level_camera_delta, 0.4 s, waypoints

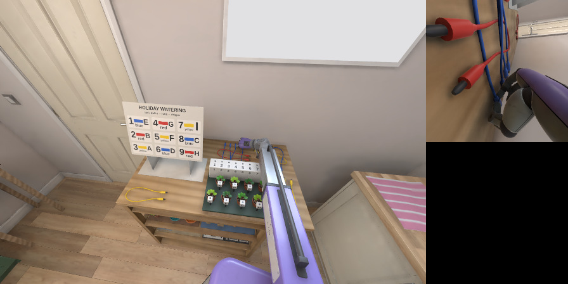R 223 779 799, 7 73 68, -99 -3 13, 0, tips 17 37 104, 19 58 103, 7 34 82, -8 30 74, -17 31 65. Base. Head 18 43. Camera 1686, 0 68 74, 100 0 0

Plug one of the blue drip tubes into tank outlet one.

R505459498500500500501t502512493i501490495m500498493r500498494l501499495 B500500500
